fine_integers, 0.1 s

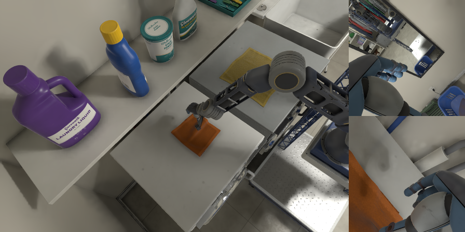R 436 -713 80, 0 0 -100, -3 -100 0, 39, tips 13 3 106, 13 73 105, 6 37 62, -8 34 55. L 388 -51 776, 0 0 -100, -100 0 0, 81, tips 13 10 103, 18 -89 104, 3 -89 105, -11 -90 102. Camera 798 -367 1087, -26 -37 -89, -68 73 -10
43609,-71319,7967,-31401,496,17,3916,1276,319,10624,1257,7303,10547,554,3688,6182,-815,3368,5529,38776,-5093,77606,22209,-22209,-27,8060,1260,1029,10332,1775,-8898,10427,338,-8947,10526,-1056,-9014,10208

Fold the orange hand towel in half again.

44939,-71944,7648,-31386,907,33,3222,1276,619,10424,1257,6203,10547,556,3689,6193,-819,3393,5469,38756,-5075,77609,22212,-22210,-11,8060,1260,1029,10332,1775,-8898,10427,338,-8947,10526,-1056,-9014,10208
